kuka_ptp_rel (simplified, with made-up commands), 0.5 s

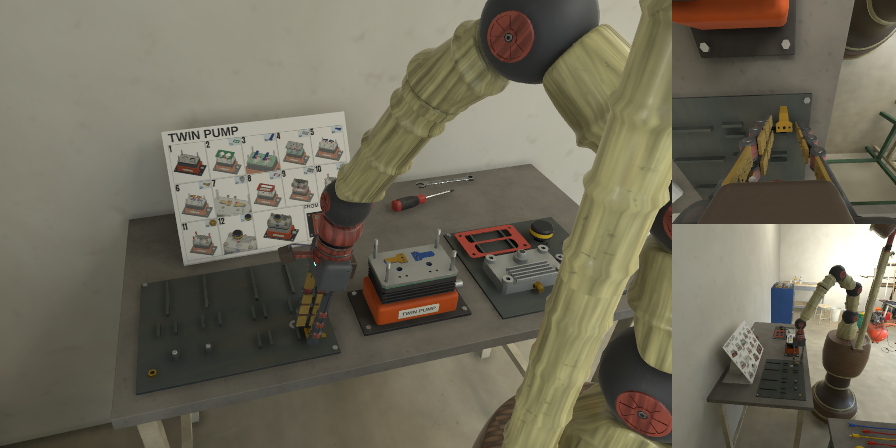R joints -36 8 42 97 27 28 96, 420 355 840, -3 24 -97, -99 -12 0, 36. Torso joints 175. Base. Camera -275 417 1582, 80 -12 -59, -15 -99 0

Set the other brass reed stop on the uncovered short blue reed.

PTP_REL {A1 -0.05, A2 0.19, A3 -0.06, A4 -0.01, A5 -0.06, A6 -0.15, A7 0.56}
GRIP(22.4)
